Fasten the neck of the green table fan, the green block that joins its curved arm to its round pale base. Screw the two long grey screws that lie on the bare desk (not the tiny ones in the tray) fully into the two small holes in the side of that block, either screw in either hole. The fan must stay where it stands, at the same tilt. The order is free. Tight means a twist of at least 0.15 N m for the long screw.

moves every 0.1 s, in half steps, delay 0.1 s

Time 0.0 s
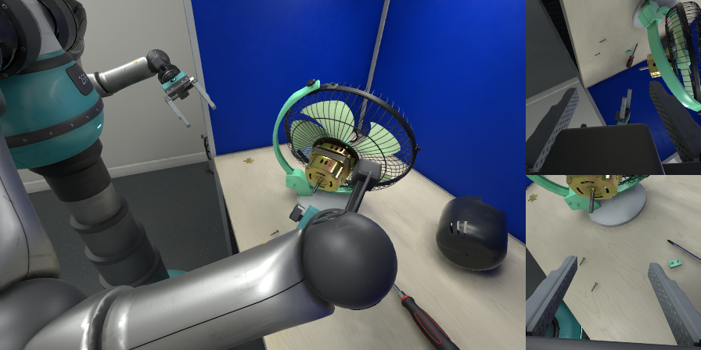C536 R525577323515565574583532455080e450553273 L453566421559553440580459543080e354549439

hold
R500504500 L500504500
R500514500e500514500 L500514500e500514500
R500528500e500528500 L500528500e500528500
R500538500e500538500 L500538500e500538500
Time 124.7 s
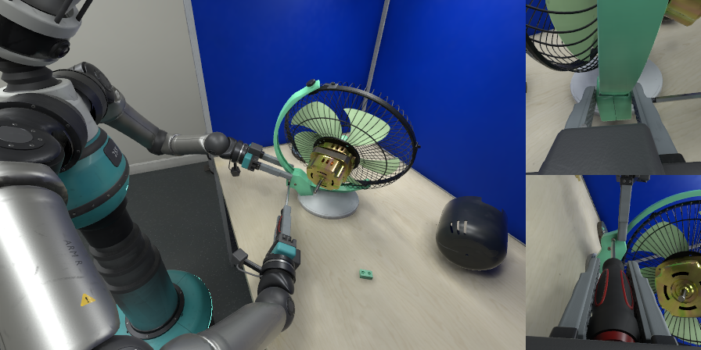C536 R513606360517502599544411495030e468561264 L520603399592535484482500402038e406596441

R503494512521504621500
R503496512522504623500
R503496512524504622500
R505496511523506620500
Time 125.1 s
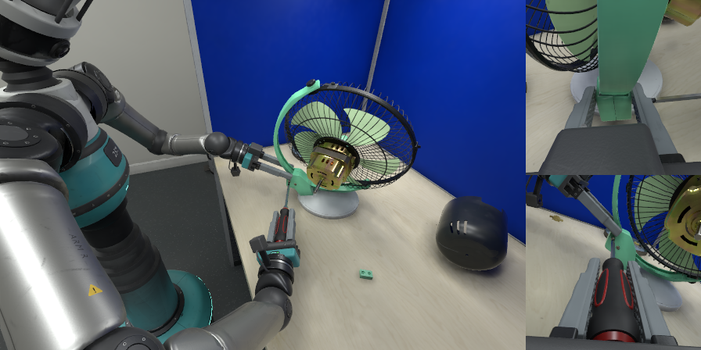C536 R514605360519501598595477481030e470559265 L520603399592535484482500402038e406596441

R505496511521506621500
R505496511521506621500
R505498511524506622500
R505498511522506623500
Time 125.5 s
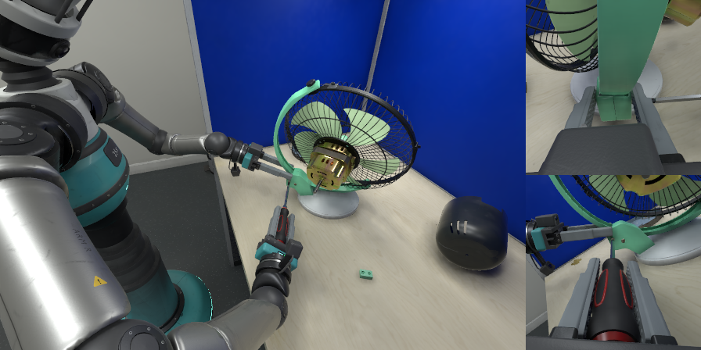C536 R514605360522502597577561481030e471556265 L520603399592535484482500402038e406595441

R505498511521506621500
R505500511521506621500
R504500509521506615500
R502500510512504573500
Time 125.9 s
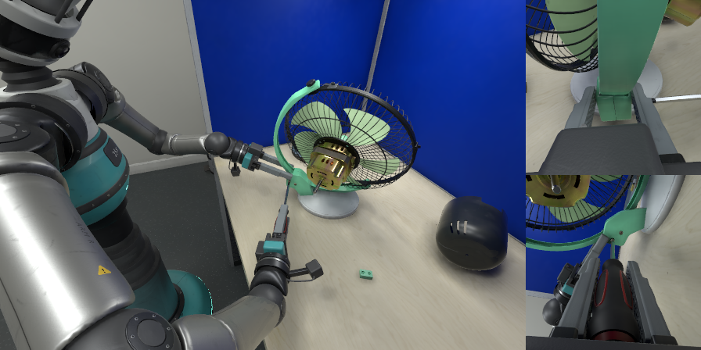C536 R514606360524504597501600496030e473553266 L520603400592535484482500402038e406595441

R502498510505502528500
hold
hold
R500498504
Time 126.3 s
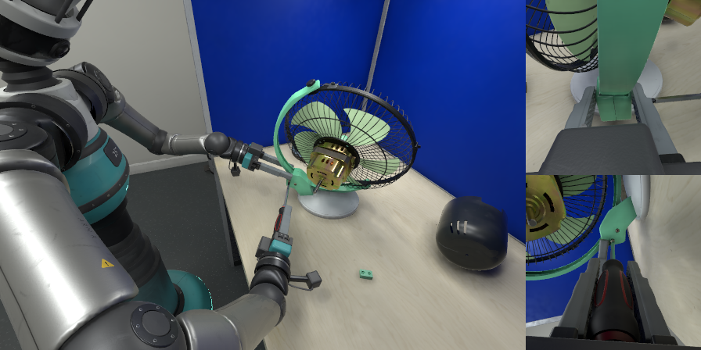C536 R514606360524505597470595502030e474552267 L520603400592535484482500402038e406595441

R499496498500500494500
R499496498492498454500
R500496500484496409500
R498496501482496387500
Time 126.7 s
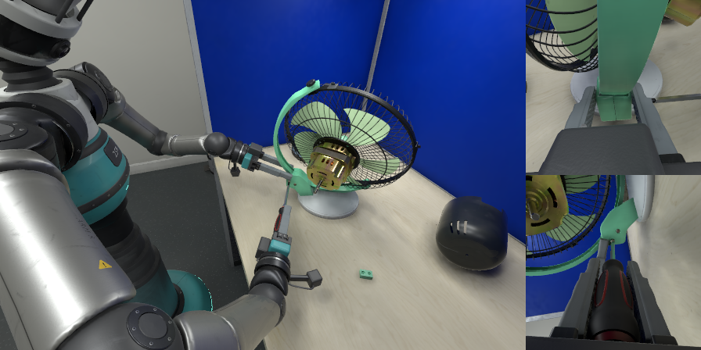C536 R514605360524505597493600497030e473553266 L519603399592535484483500401038e406596441

R498496501479496381500
R498498501479496381500
R498498501479494381500
R498498501479496381500
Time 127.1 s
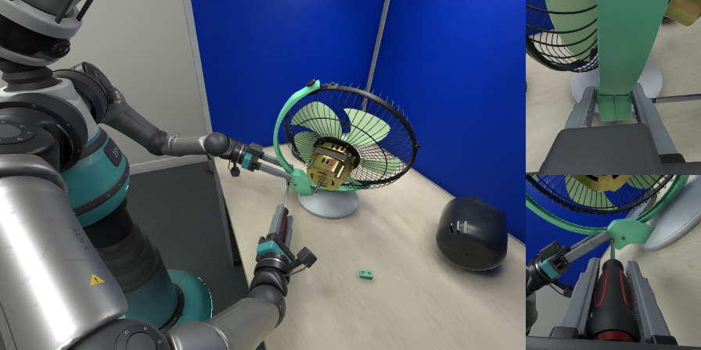C536 R514605360524502597563576483030e471556265 L519603399592535484483500401038e406596441

R498500501479496381500
R498500501479496381500
R499500503479496381500
R499500503480496383500
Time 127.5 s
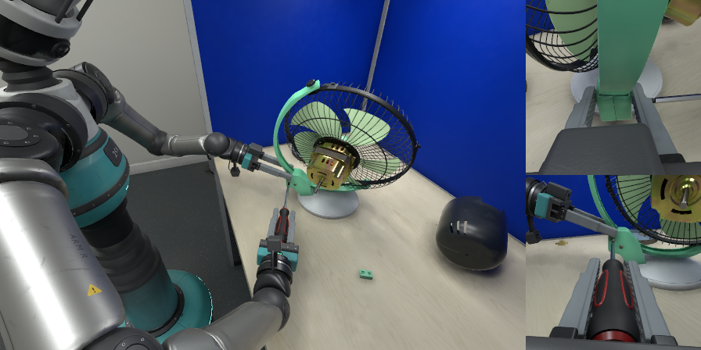C536 R514605360520500598598496480030e469559264 L519603399592535484483500401038e406596441

R499502503479496381500
R499502503479498381500
R501502502480498389500e497498497
R501500502487500432500
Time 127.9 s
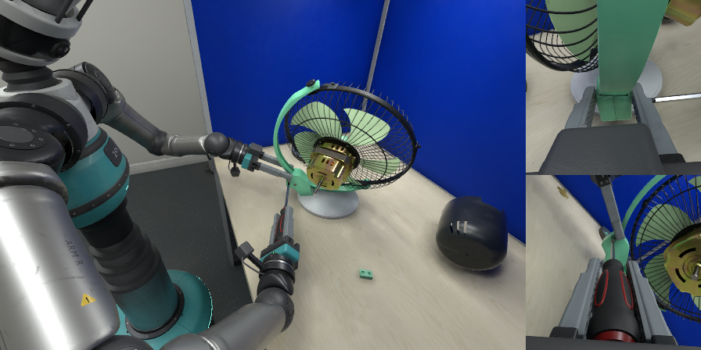C536 R513605360516501599558419491030e468561264 L519603399592535484483500401038e406596441

R503500501495500476500
hold
hold
R501500508
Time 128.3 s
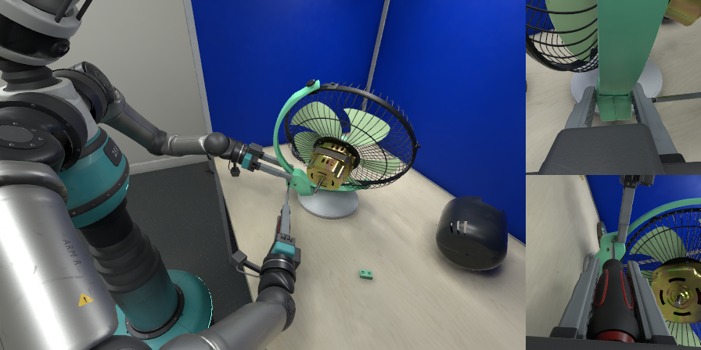C536 R513605360515503599531405498030e468561264 L519603399592535484483500401038e406596441

R503498514502502510500
R502498514508504551500
R502496514515504595500
R503496512522504616500
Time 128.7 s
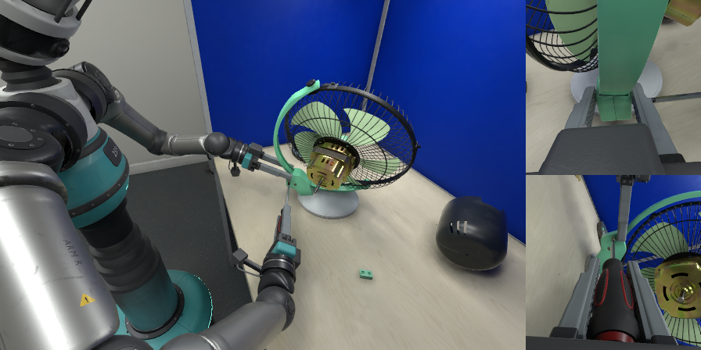C536 R513605360517502599544410495030e468561264 L520603399592535484482500402038e406595441

R503496512522504623500
R503494512522504623500
R503494512522506623500
R505496511522506623500
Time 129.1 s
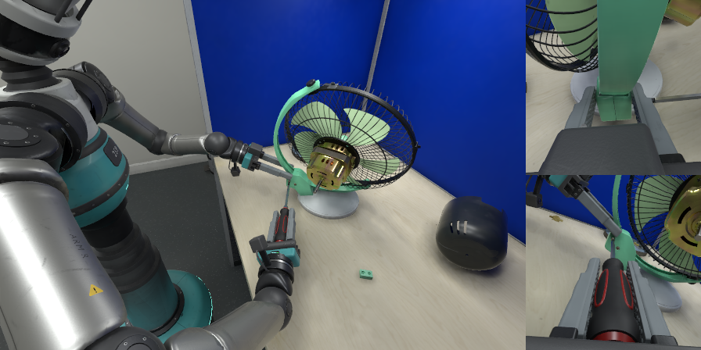C536 R514605360519501598595476482030e470559265 L520603399592535484482500402038e406595441

R505496511524506622500
R505496511524506622500
R505498511522506623500
R505498511522506623500
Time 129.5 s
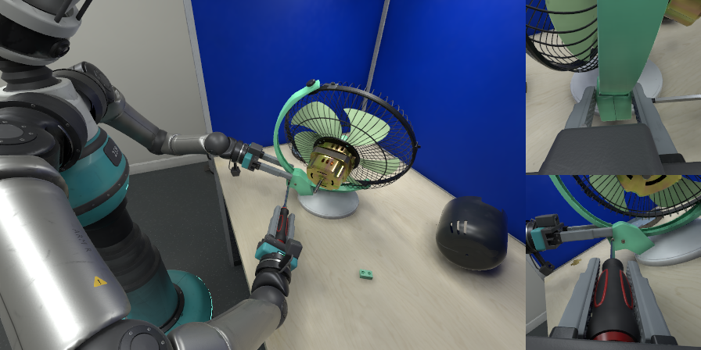C536 R514605360523501597577561481030e471557265 L520603399592535484482500402038e406595441

R505498511522506623500
R505500511522506623500
R504500509521506615500
R502498504513504575500
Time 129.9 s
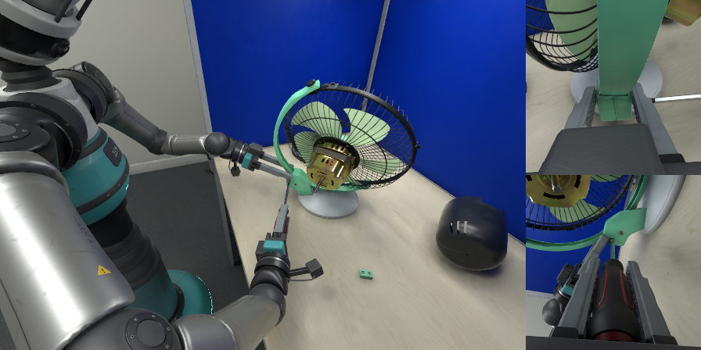C536 R514606360524504597501600495030e473553266 L520603399592535484482500402038e406595441

R499496498503502523500
R498496496494500459500
R499496498486496408500
R500496500482496387500
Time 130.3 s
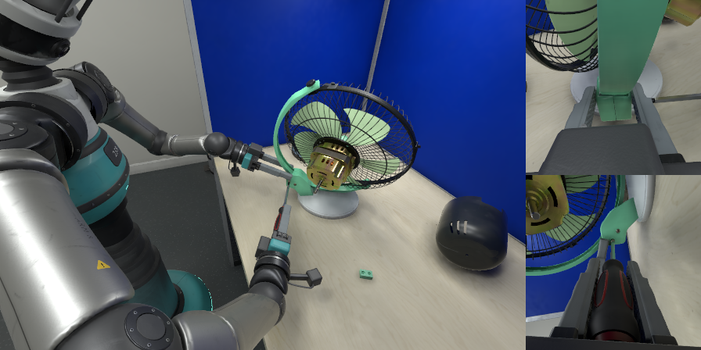C536 R514605360525506597484599499030e473552266 L519603399592535484483500401038e406596441

R500496500480496383500
R500496500480496383500
R498498501481496380500
R498498501481496380500
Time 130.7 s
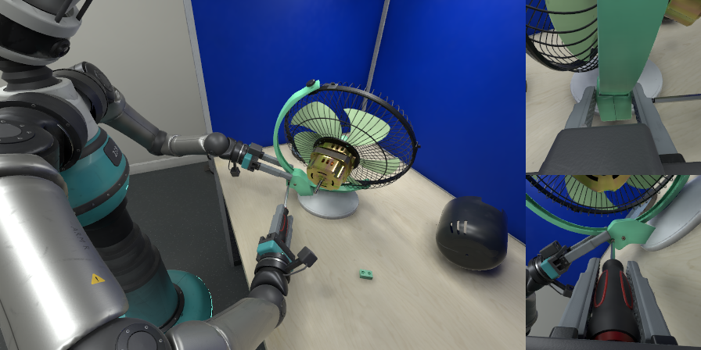C536 R514605360523502597563576483030e471556265 L519603399592535484483500401038e406596441

R498498501480496383500
R498498501480496383500
R498500501479498381500
R498500501479498381500
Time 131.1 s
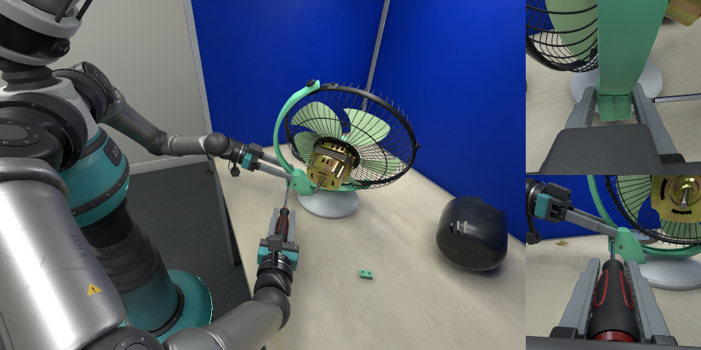C536 R514605360519500598597485481030e469560264 L519603399592535484483500401038e406596441

R498502501479498381500e497504499
R500502500479498381500
R501502502480498389500
R503500507487498432500
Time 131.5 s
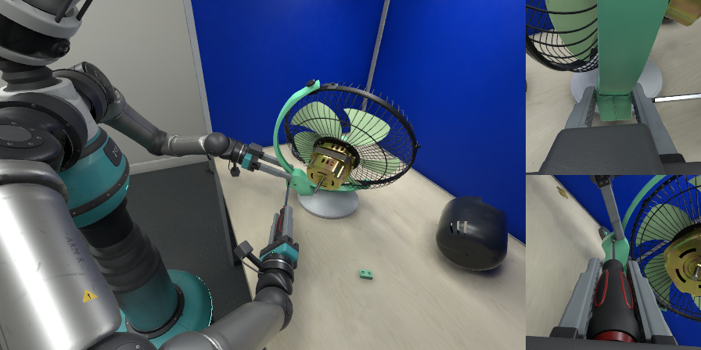C536 R513605360517501599558419491030e468560264 L519603399592535484483500401038e406596441

R505500513498500484500
R503498514508502546500
R502496514517504595500
R501496513522504616500
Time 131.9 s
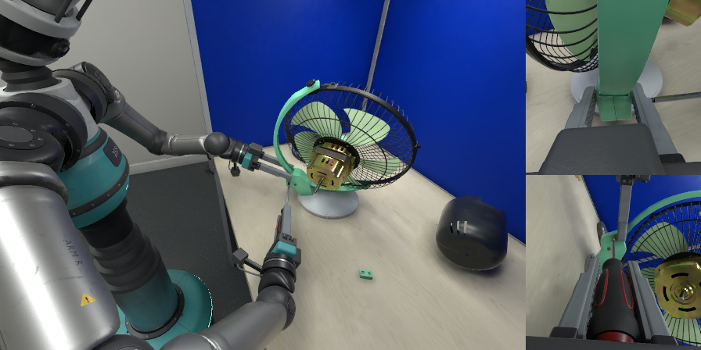C536 R514605360516502599544410495030e468561264 L520603399592535484483500402038e406596441

R501496513522504623500
R503494512522504623500
R503494512522506623500
R503496512524506622500
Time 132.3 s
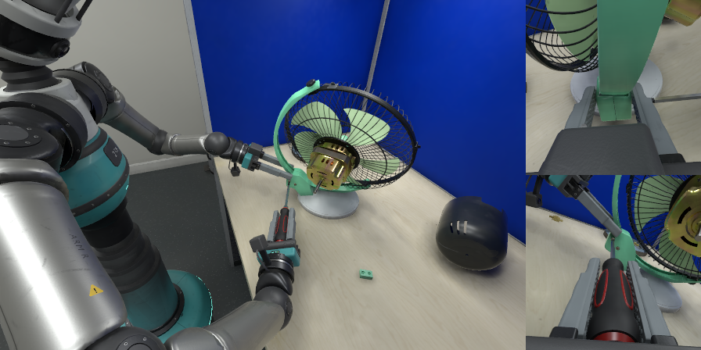C536 R514605360519501598595476482030e470559265 L520603399592535484482500402038e406595441

R505496511525506624500
R505496511524506622500
R505498511522506623500
R505498511522506623500
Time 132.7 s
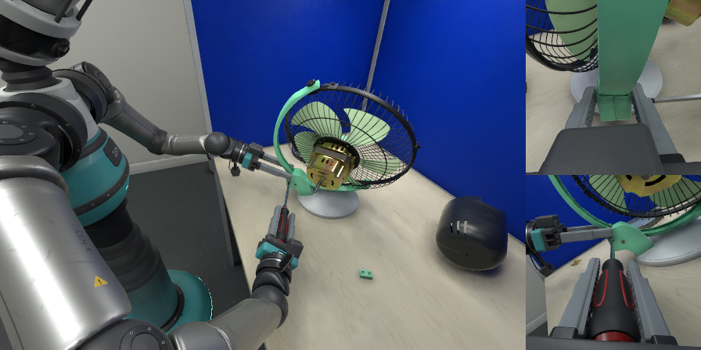C536 R514605360523501597577561481030e471557265 L520603399592535484482500402038e406595441

R503500512522506623500
R502500510522506623500
R502500510521506615500
R502498510513504575500
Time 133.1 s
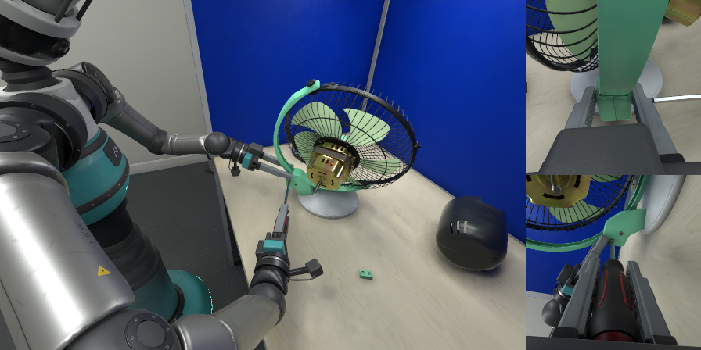C536 R514606360525504597501600495030e473553266 L520603399592535484482500402038e406595441

R500498511506502530500
hold
hold
R500498504
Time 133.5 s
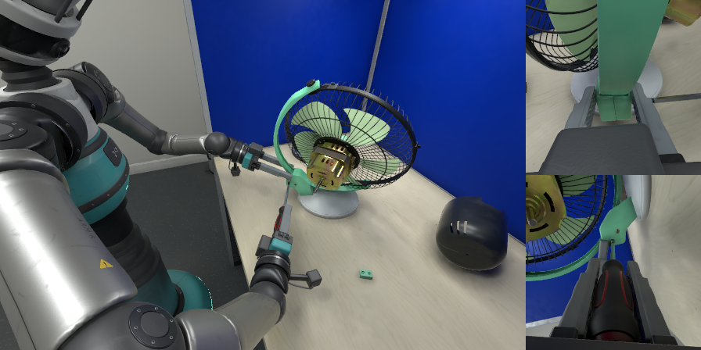C536 R515606360525506597470595502030e474552266 L520603399592535484482500402038e406595441

R499498498500500496500
R498496496494498455500
R499496498486496408500
R500496500482496387500
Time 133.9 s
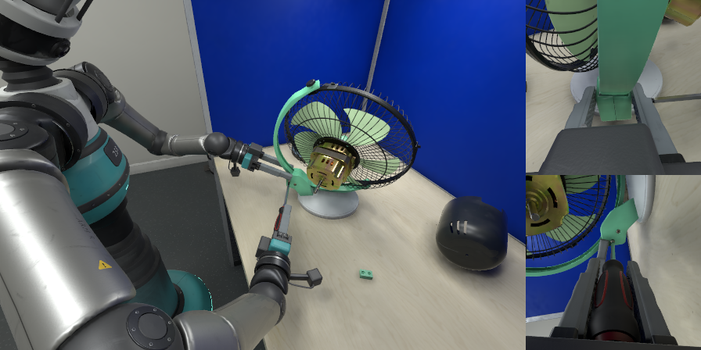C536 R514606360525505597483599499030e473552266 L519603399592535484483500401038e406596441

R498496501480496383500
R498496501479496381500
R498498501479496381500
R498498501480496383500
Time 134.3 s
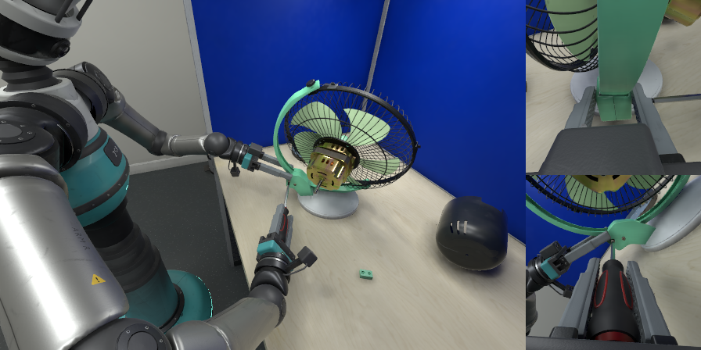C536 R514605360524502597564575483030e471556265 L519603399592535484483500401038e406596441

R498500501480496383500
R498500501479496381500
R498500501479498381500
R498500501479498381500
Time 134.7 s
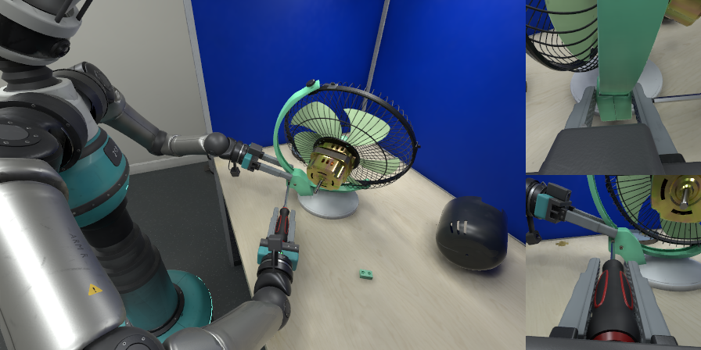C536 R514605360519500598597485481030e469560264 L519603399592535484483500401038e406596441

R500502500479498381500
R500502500479498381500
R503502501481498391500e499496498
R503500503489500431500
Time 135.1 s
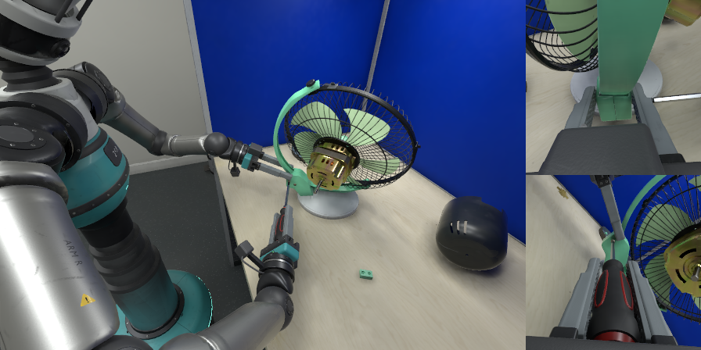C536 R513605360516501599558419492030e467562264 L519603399592535484483500401038e406596441

R502498506496500474500
R502498510
R502498514502502510500
R502498516510502552500
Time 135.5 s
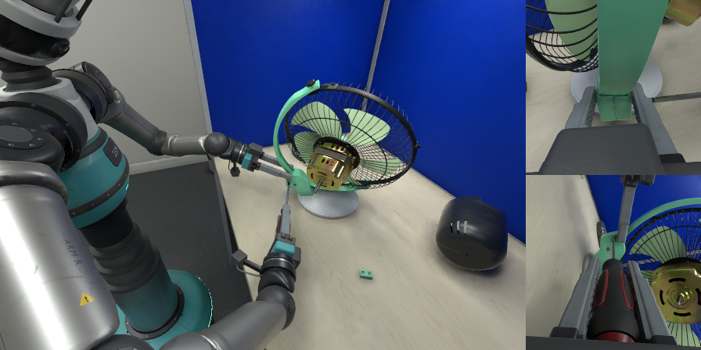C536 R513605360516503599530405498030e468561264 L519603399592535484483500401038e406596441

R502496514518504596500
R502494514522504616500
R501494513522504623500
R503494512524504622500
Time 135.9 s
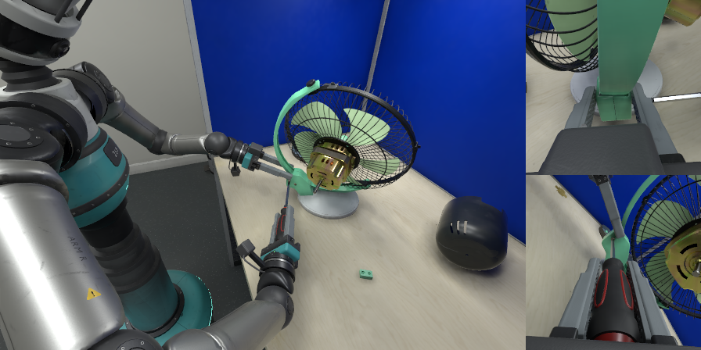C536 R514605361518501598582445485030e470559265 L520603399592535484482500402038e406595441

R503494512524504622500
R505494511524504622500
R505494511524506622500
R505496511522506623500
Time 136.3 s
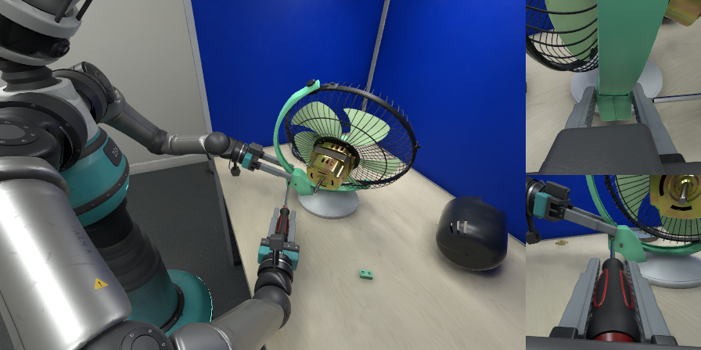C536 R514605361521501598596520480030e471558266 L520603399592535484482500402038e406595441

R505498511522506623500
R503498512522506623500
R503498512523506625500
R503500512523506625500
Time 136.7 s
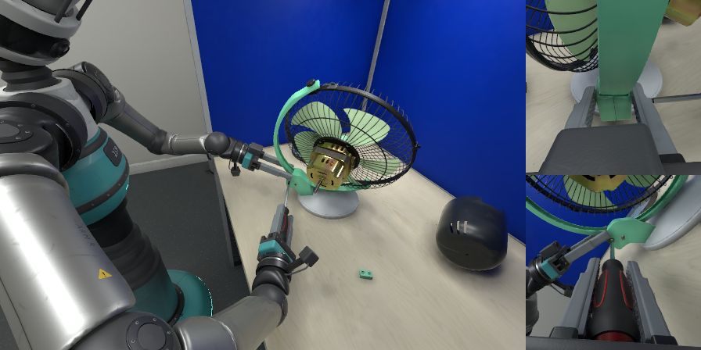C536 R515605361523502597544589487030e473555266 L520603399592535484482500402038e406595441

R502500510521506615500
R500498504512504573500
R498496496505502522500e505488502
R498496496494500459500
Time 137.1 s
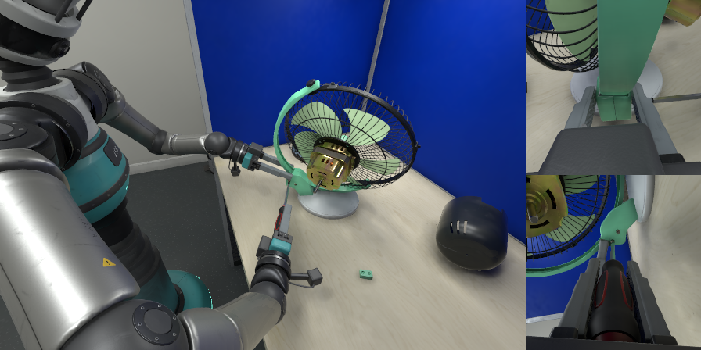C536 R515606361524506597472596501030e474552267 L520603399592535484482500402038e406595441

R499496498486496408500
R500496500482496387500
R498496501480496383500
R498496501480496383500
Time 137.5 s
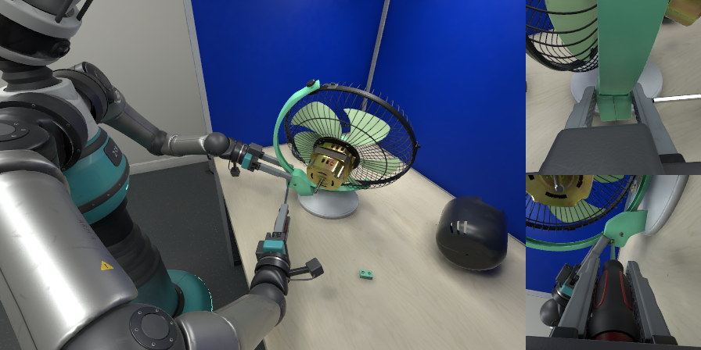C536 R515605360525503597525596491030e473553266 L519603399592535484483500401038e406596441

R498498501479496381500
R498498501479496381500
R498498501479496381500
R498500501479496381500
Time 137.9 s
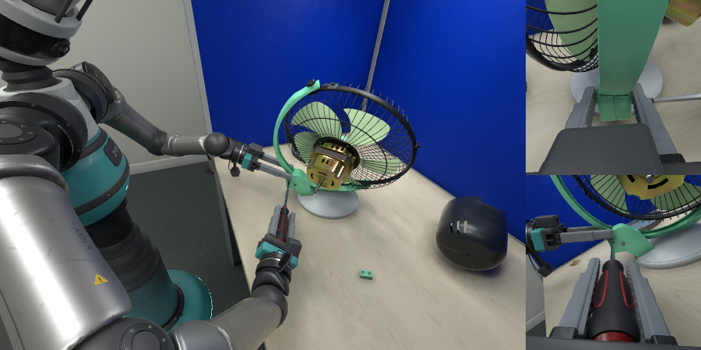C536 R514605360522500598590540480030e471557265 L519603399592535484483500401038e406596441

R498500501480498383500
R498502501480498383500e495504498
R500502500480498389500
R502500499488498429500
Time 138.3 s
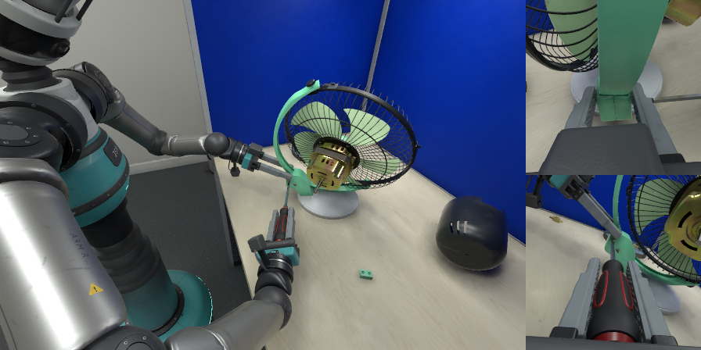C536 R513605360518500598587454484030e470559265 L519603399592535484483500401038e406596441

hold
R503500501498502496500
hold
hold
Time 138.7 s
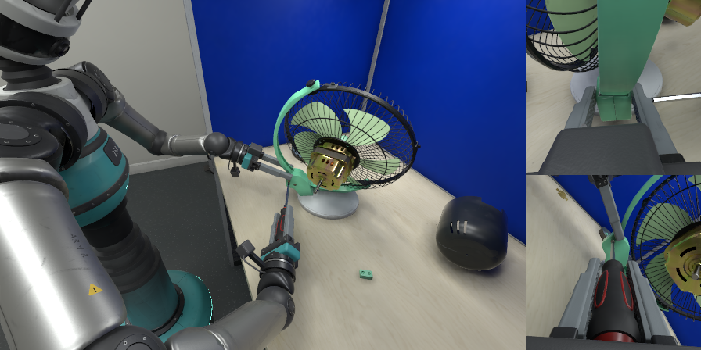C536 R513605360516501599568428489030e470559265 L519603399592535484483500401038e406596441

R500500500494500453500
R500500500485500411500
R500500500490500433500
R502500499496500476500
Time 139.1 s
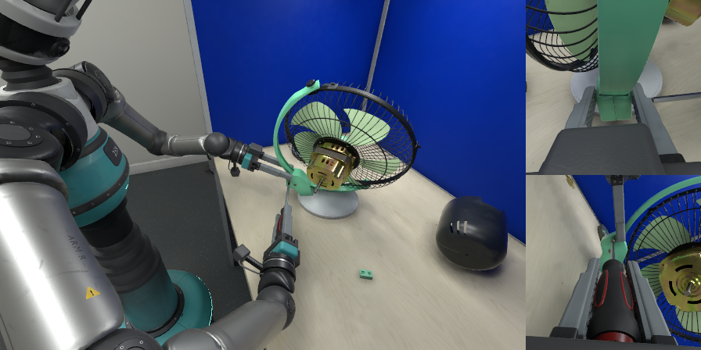C536 R513605360516502599542409495030e469560264 L519603399592535484483500401038e406596441

hold
R500498500500502500500
hold
hold
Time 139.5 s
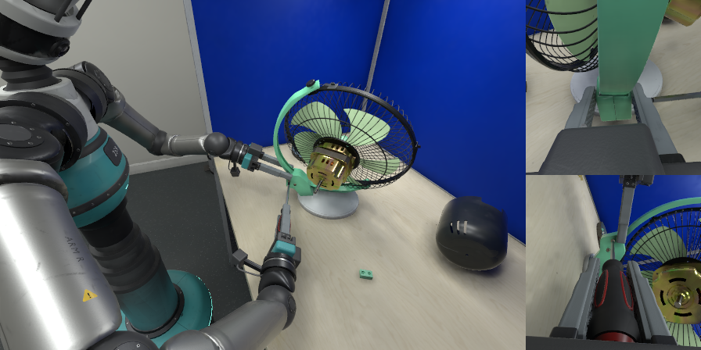C536 R513605360516503599531405498030e468560264 L519603399592535484483500401038e406596441

R503500503
R502500506
R502498510
R503498514503502507500
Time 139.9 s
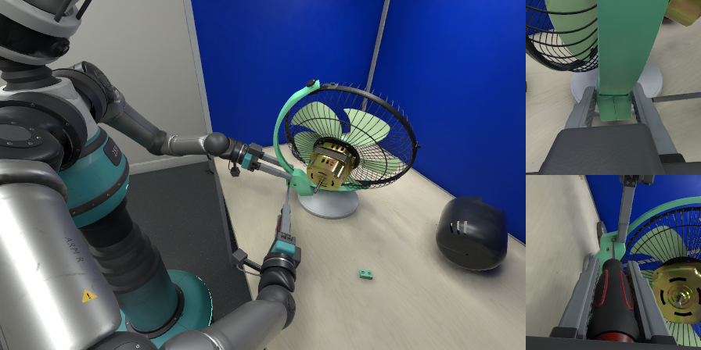C536 R513605360516503599531405498030e468560264 L519603399592535484483500401038e406596441

R502498516510502550500
R502496514517504595500
R501494513522504616500
R503494512523504620500
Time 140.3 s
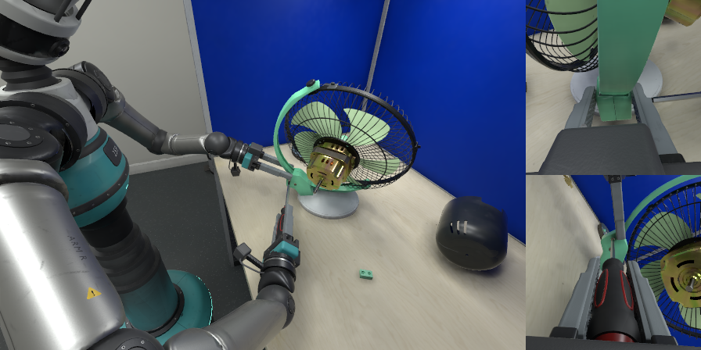C536 R514605361517502598561422491030e469560265 L520603399592535484482500402038e406595441

R503494512523504620500
R503494512523504620500
R503494512524506622500
R505496511524506622500
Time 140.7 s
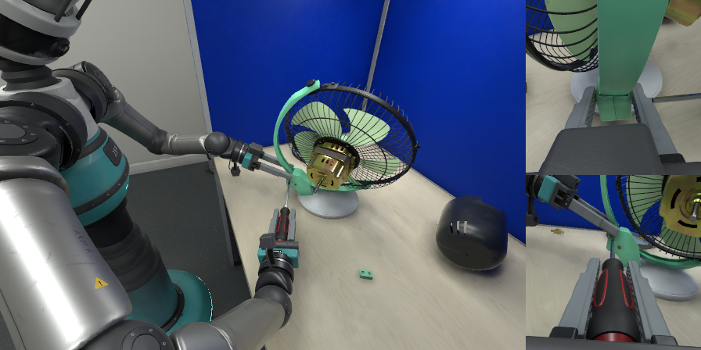C536 R514605361520501598598499480030e471558266 L520603399592535484482500402038e406595441

R505496511523506620500
R505498511523506620500
R503498512521506621500
R503500512521504621500
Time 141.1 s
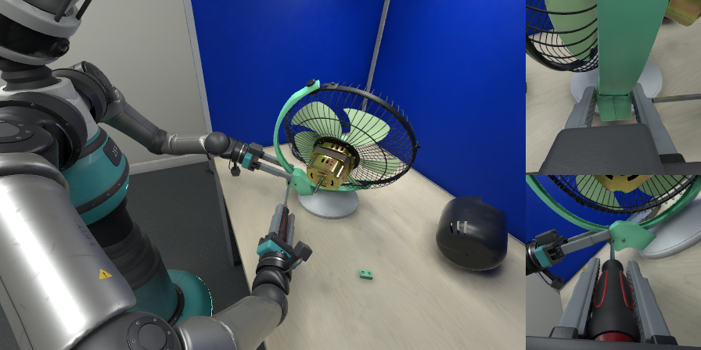C536 R515605361523501597561577484030e473555266 L520603399592535483482500402038e406595441

R502500510522504623500
R500500511521504615500
R499498503514504572500
R497496497504502520500
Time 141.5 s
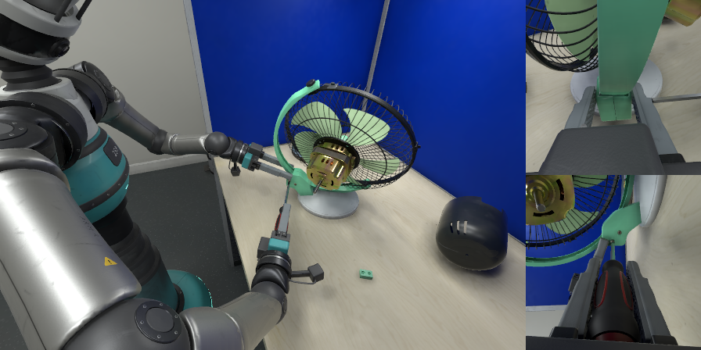C536 R515606361524505597480598500030e475552267 L520603399592535483482500402038e406595441

R498496496493498457500
R499496498486496408500
R498496501483496386500
R498496501482496382500
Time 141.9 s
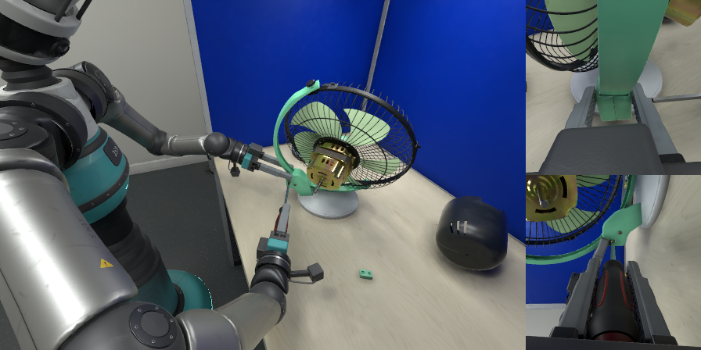C536 R515605360524504597503600495030e473553266 L519603399592535484483500401038e406596441

R498496501479496381500
R498496501479496381500
R498498501479496381500
R498500501482496382500
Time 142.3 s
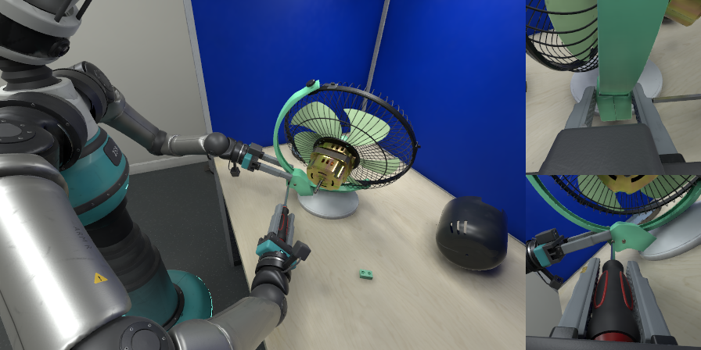C536 R514605361523501597578559481030e471556265 L519603399592535484483500401038e406596441

R498500501480496383500
R498500501479498381500
R500500500479498381500
R500502500479498381500e497504497
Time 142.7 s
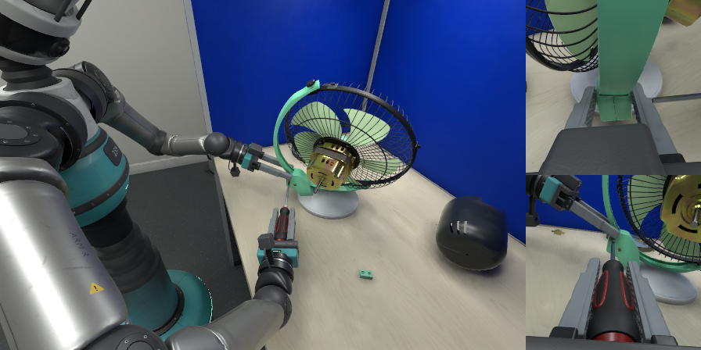C536 R514604361519500598595474482030e470559265 L519603399592535484483500401038e406596441

R500502500479498381500
R500502500481498391500
R503500503489500431500
R502500506
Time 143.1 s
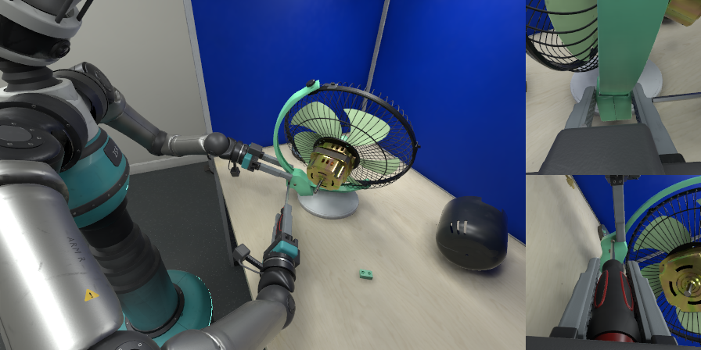C536 R513605361516502599542409496030e469560264 L519603399592535484483500401038e406596441

R502498510500502496500
R503498514502502510500
R503496514510502552500
R502496514518504596500
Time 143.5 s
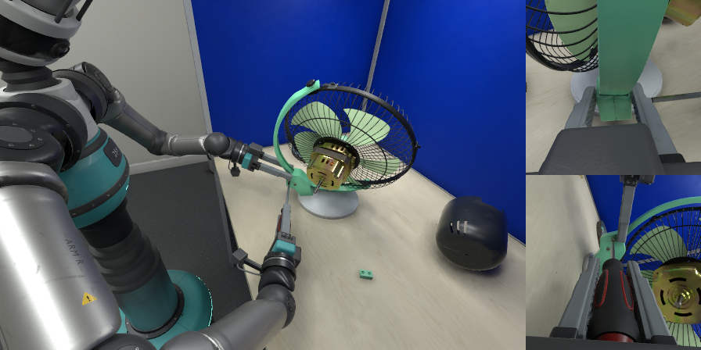C536 R514605361516503599533405498030e468561264 L520603399592535484483500402038e406596441

R501494513522504616500
R501494513524504622500
R503494512524504622500
R503494512524504622500
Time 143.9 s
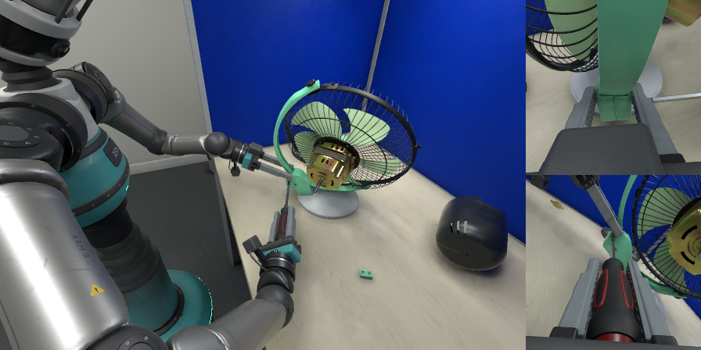C536 R514605361518501598588455484030e470559265 L520603399592535484482500402038e406596441

R505494511524506622500
R505494511524506622500
R505494511524506622500
R505496511522506616500
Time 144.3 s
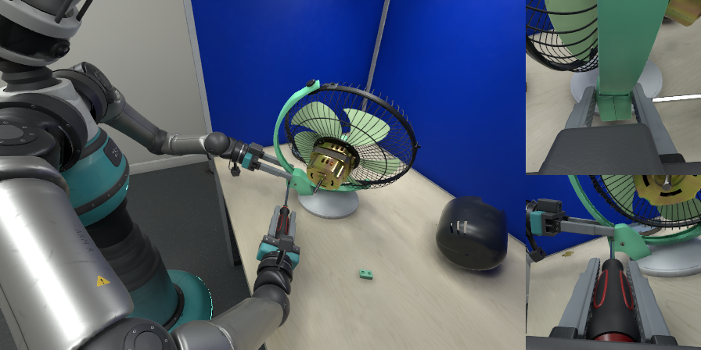C536 R514605361521501598589542480030e472557266 L520603399592535484482500402038e406595441

R503498512515504574500
R503498512508502529500
hold
hold
